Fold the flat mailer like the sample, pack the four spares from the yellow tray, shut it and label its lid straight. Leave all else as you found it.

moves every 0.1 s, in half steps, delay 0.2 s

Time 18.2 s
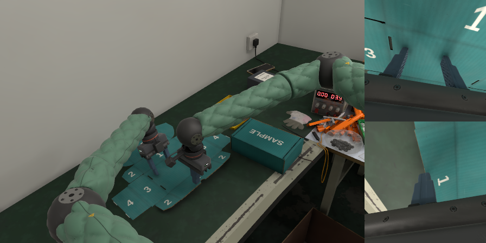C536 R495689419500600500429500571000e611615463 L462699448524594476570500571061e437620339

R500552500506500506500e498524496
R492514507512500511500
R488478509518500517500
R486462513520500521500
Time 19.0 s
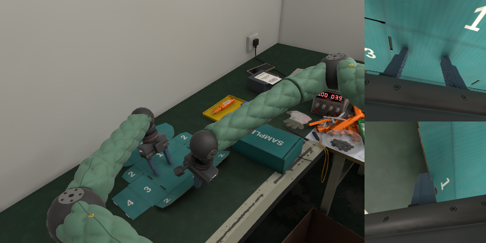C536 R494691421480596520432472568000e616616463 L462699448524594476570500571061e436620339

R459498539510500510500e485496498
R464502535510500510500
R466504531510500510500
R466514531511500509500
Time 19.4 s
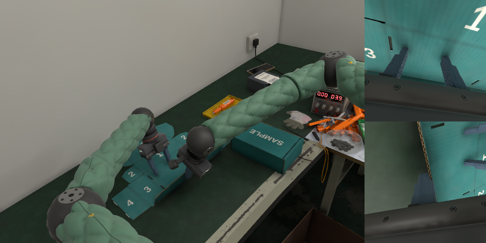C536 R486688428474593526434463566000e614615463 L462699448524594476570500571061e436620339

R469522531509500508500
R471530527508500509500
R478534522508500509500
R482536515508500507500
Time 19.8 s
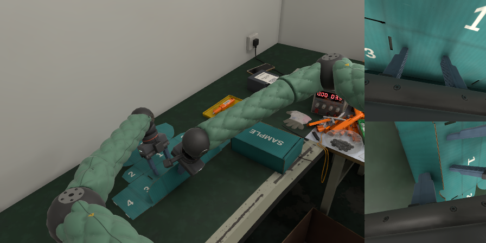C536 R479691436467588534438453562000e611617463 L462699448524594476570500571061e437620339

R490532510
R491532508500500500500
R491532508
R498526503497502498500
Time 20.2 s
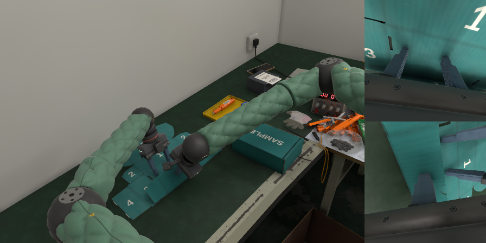C536 R477694438463585537440448560000e611620462 L462699448524594476570500571061e437620339

R525500484490510497500e512500502
R559474465484522500500e540490507
R588470462478540511500e570502505
R603480480476556518500
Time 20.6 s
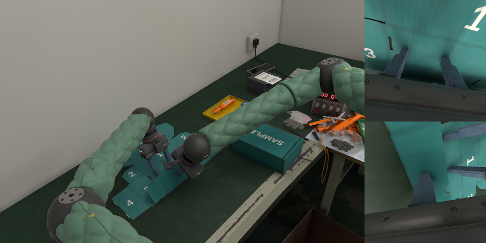C536 R482692435466587535445451568000e615619463 L462699448524594476570500571061e436620339

R603496517474564522500
R595502551473568524500
R586508572474566522500e611514487
R583510577474564522500e608506483
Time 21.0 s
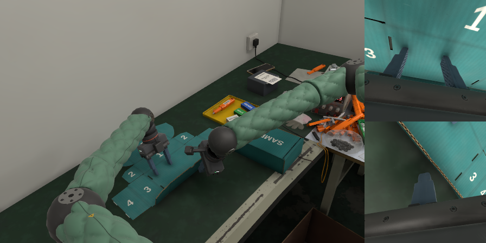C536 R504690438467588533490462592000e639624462 L462699448524594476570500571061e436620339

R578512577477562521500e599508480
R571518573479558520500e584510478
R538526551486536513500
R506532526495514504500
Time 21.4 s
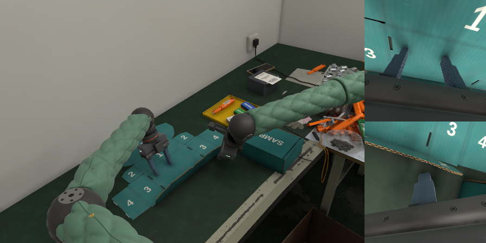C536 R521693455468589532539481590000e661625458 L462699448524594476570500571061e436620339

R495522509
R498508499500500500500
hold
hold
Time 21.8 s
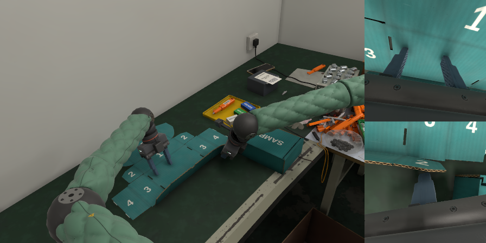C536 R522697459468589532545484588000e662627457 L462699448524594476570500571061e436620339

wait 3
R497500498
hold
R499500497
hold
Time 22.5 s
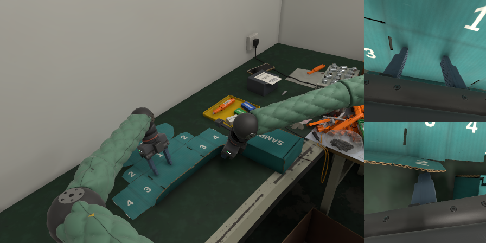C536 R521697459468589532545485588000e662627457 L462699448524594476570500571061e436620339

hold
R484500516
R468498532500502500500
R462492534
R463486529498502499500
R460486521485508487500e434490515
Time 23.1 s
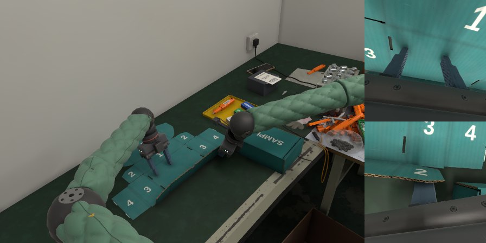C536 R517697463468589532545485588000e657628458 L462699448524594476570500571061e436620339

R456488509470514476500e407488518
R448486498467518477500e402492515
R452488484473518482500
R456492473478518483500
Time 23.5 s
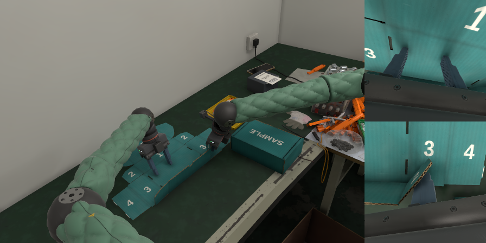C536 R508694467481596520550492586000e641626461 L462699448524594476570500571061e436620339

R461500467480518482500
R470506460482516483500
R479508456484516484500
R490510457486516488500
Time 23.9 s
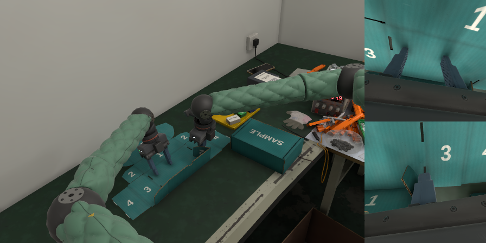C536 R499693462495600505561499579000e626627462 L462699448524594476570500571061e436620339

R498512460490514490500
R503512470493510492500
R501508478496508495500
R499502493500502500500
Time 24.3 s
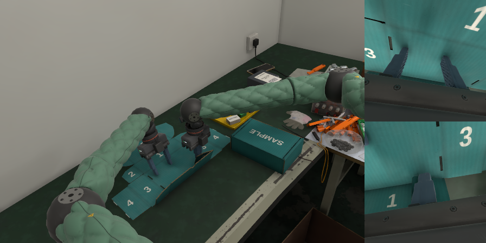C536 R497695454504600496569500573000e620629461 L462699448524594476570500571061e436620339

R501496510502498504500
R520480550510500510500e534482505
R538468588514502515500e562470508
R538478604512502511500
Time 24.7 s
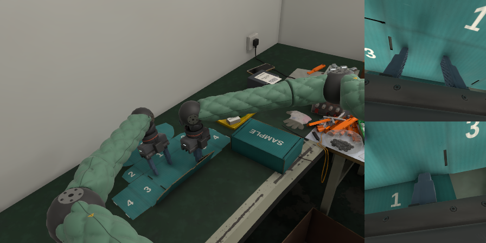C536 R498695454504600496570500571000e623628462 L462699448524594476570500571061e436620339

R521496609508502507500
R492510611502500501500
R467516610496500495500
R451524606495500493500e408506496
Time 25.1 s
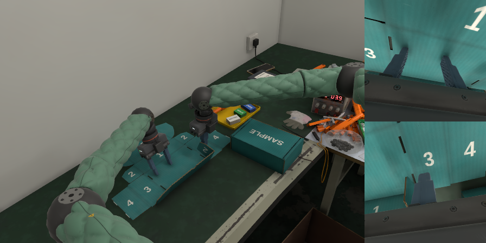C536 R504692478496600503571500570000e629626462 L462699448524594476570500571061e436620339

R449530590e407504493
R468520553501500498500e437508494
R487508518
hold
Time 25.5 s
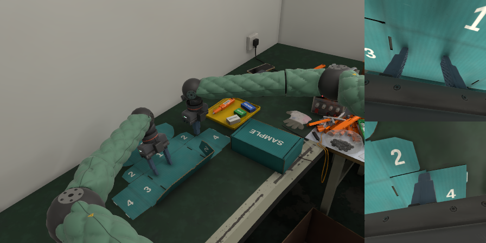C536 R495696498500600500571500570000e615626462 L462699448524594476570500571061e436620339

R499500497500500500500
hold
R499502497
R497514498
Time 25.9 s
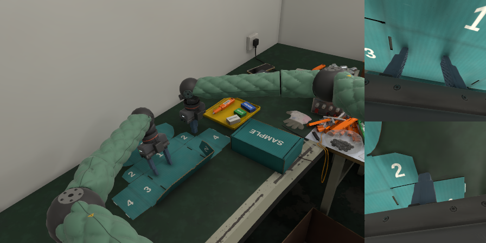C536 R494697500500600500571500570000e613627461 L462699448524594476570500571061e436620339

R496524500
R492518493500498500500
R488504489
R490502490
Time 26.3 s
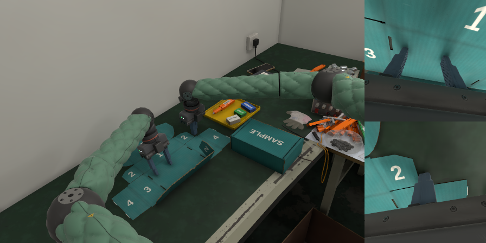C536 R493701501500600500571500570000e612629461 L462699448524594476570500571061e436620339

R493500492
R493490492
R492478491
R487464486
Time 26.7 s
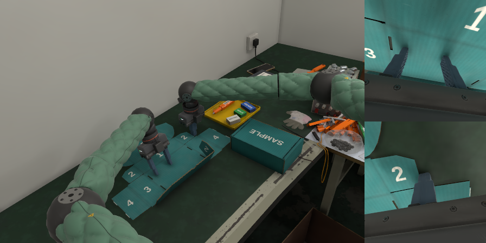C536 R493701500501600500571499571000e611629461 L462699448524594476570500571061e436620339

R481458480
R477460476e481486501
R479468477e484486500 L502516497
R501484498
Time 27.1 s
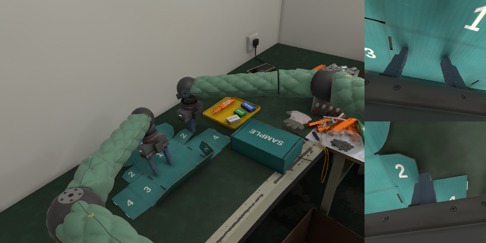C536 R491693498501600501571499570000e610625461 L462699448524594476570500571061e436620339

R525506521
R527542525
R510566510
R498550496497500505500
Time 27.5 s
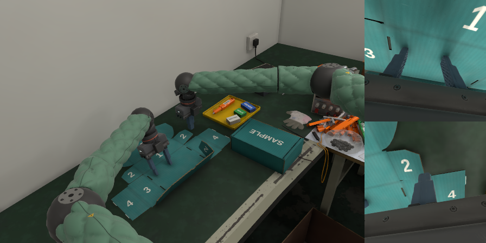C536 R492690499501600500571500571000e612624462 L462699448524594476570500571061e437620339

R492512491493500508500
R489480487489500512500e502500501
R487464483487500515500
R483460481484500516500
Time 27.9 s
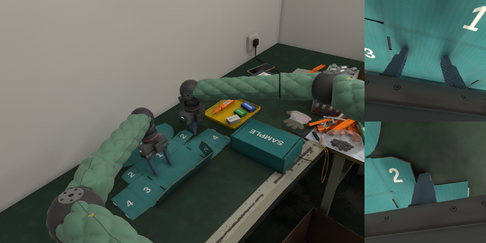C536 R492699499496600496571505571000e613629461 L462699448524594476570500571061e436620339

R475464475484500516500
R469476469490500510500
R465488464494500506500
R463494463500500500500
